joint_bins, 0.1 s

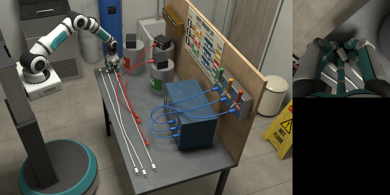R joints -18 64 77 10 35 116, 655 226 17, 3 12 -99, -27 -96 -12, 33, tips 0 -24 146, 24 -8 146, 15 21 147, -14 19 147, -23 -8 146. Torso joints 753. Base. Camera -143 -1522 1452, 39 62 -68, 85 -53 0

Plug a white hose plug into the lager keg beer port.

132 124 138 151 118 108 51 128 128 128 128 128 128 127 127 128 128 128 128 128 128 128 128 128 128 128
